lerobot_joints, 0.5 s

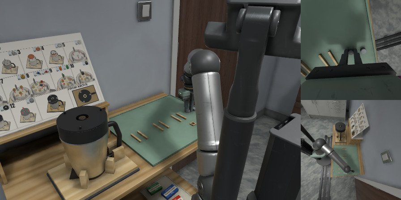R joints 29 28 -12 90 6 63 -29, 468 -336 24, -1 0 -100, -23 -97 0, 17. Torso joints 309. Base. Camera -242 484 620, 70 -56 -45, -62 -78 0
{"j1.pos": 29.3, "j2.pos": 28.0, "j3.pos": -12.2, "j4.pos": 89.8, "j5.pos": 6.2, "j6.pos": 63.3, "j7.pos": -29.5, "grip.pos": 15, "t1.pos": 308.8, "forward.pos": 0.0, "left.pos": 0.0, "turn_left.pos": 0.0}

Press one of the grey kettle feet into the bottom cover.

{"j1.pos": 25.8, "j2.pos": 23.2, "j3.pos": -12.0, "j4.pos": 87.7, "j5.pos": 4.8, "j6.pos": 70.1, "j7.pos": -25.2, "grip.pos": 0, "t1.pos": 308.8, "forward.pos": 0.0, "left.pos": 0.0, "turn_left.pos": 0.0}
